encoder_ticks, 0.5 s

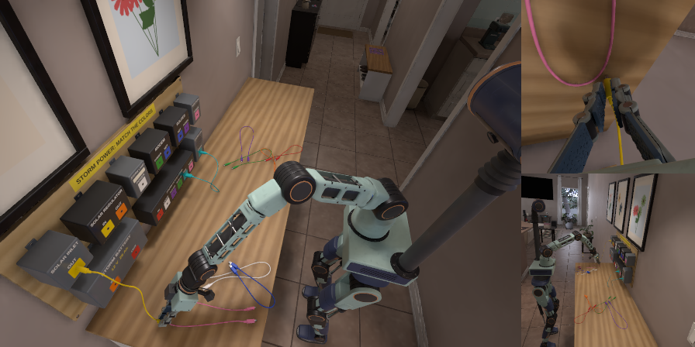R joints -25 63 16 74 -22 12 19, 640 448 42, 39 39 -83, -52 84 15, 11. Torso joints 443. Base. Camera 335 625 992, 13 -69 -71, -97 -25 7
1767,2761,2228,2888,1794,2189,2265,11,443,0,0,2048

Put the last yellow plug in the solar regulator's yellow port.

1777,2717,2246,2887,1777,2243,2222,0,443,0,0,2048
